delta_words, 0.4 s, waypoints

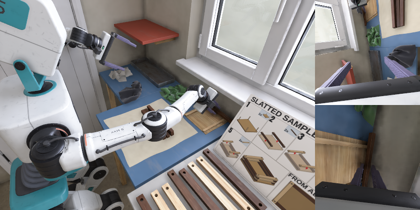R 320 656 757, 58 73 36, 62 -68 39, 29. L -162 405 897, 70 57 43, -49 82 -30, 128. Base. Camera 1452, 0 63 77, 100 1 0

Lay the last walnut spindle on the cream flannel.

R right 8 down 10 away 5 tipaway 0 L right 0 B500500500
